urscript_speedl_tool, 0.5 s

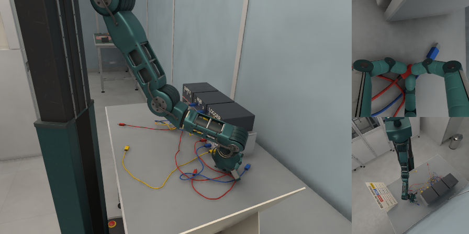R 254 587 770, 47 81 35, 85 -31 -44, 12, tips 0 -16 137, 9 5 137, -14 8 137. Base. Camera 596, 1 42 91, 100 -3 0

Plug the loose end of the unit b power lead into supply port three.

speedl(in_tool([0.000, 0.000, 0.000, 0.00, 0.00, 0.00]), a=5)
rq_move(255)
set_thumb([0.000, 0.008, -0.004])
set_index([-0.012, -0.006, -0.007])
set_middle([0.011, -0.004, -0.007])
set_base([0.000, 0.000, 0.000])
